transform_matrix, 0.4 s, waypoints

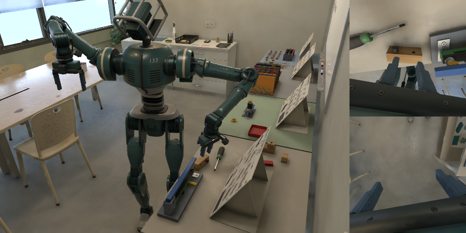R 390 -253 483, 0 0 -100, 0 100 0, 110. L 275 343 109, -15 -18 -97, 76 -65 1, 36. Base. Camera 1439 435 925, -87 -18 -46, -19 98 -3
right matrix: -1.000 0.000 -0.001 0.390 0.000 1.000 0.002 -0.253 0.001 0.002 -1.000 0.483; gripper: 0.110
left matrix: 0.631 0.762 -0.145 0.275 0.741 -0.647 -0.179 0.343 -0.230 0.005 -0.973 0.109; gripper: 0.036
base: 0.000 0.000 0.000

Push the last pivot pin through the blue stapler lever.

right matrix: -1.000 0.000 0.000 0.390 0.000 1.000 0.001 -0.254 0.000 0.001 -1.000 0.483
left matrix: 0.489 0.861 -0.140 0.239 0.835 -0.509 -0.211 0.359 -0.252 -0.014 -0.968 0.073
